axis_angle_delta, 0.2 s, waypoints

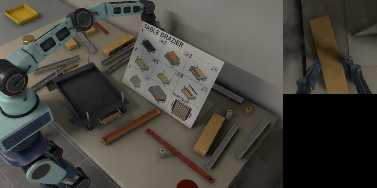R 759 -103 50, 11 -23 -97, -98 -18 -7, 53. Base. Camera -159 -837 963, 51 47 -72, 68 -73 1

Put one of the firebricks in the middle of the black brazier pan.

position: 0.1 0.0 2.3; gripper: 4.0
base: 0.0 0.0 0.0
